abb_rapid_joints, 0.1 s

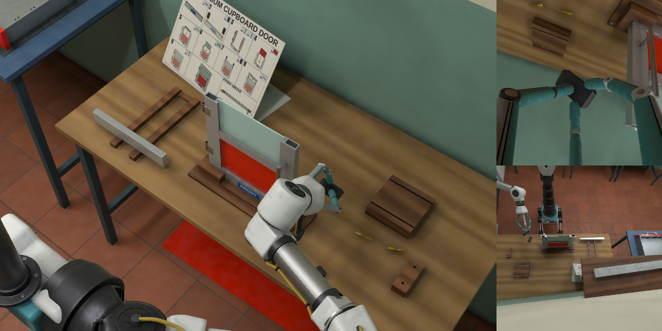R joints 72 60 -89 130 28 -68 1, 633 -186 318, 72 9 -69, 6 98 19, 22, tips 0 -15 200, 19 4 202, -17 3 201. Torso joints 420. Base. Camera -183 -604 1569, 48 38 -79, 62 -79 0
MoveAbsJ [71.7,59.9,-88.9,130.2,28.0,-67.8,0.5], vmax, fine, tool0;
g_MoveTo 22.1;
Set_thumb [0.0,-15.4,199.6];
Set_index [19.0,4.0,201.6];
Set_middle [-17.3,2.6,201.0];
Set_torso [419.8];
Set_base [0.0,0.0,0.0];

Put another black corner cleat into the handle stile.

MoveAbsJ [70.2,49.8,-81.6,130.1,27.2,-79.8,28.0], vmax, fine, tool0;
g_MoveTo 7.1;
Set_thumb [0.0,-15.3,200.1];
Set_index [-5.2,0.1,194.6];
Set_middle [6.5,0.4,193.9];
Set_base [0.1,0.0,0.0];
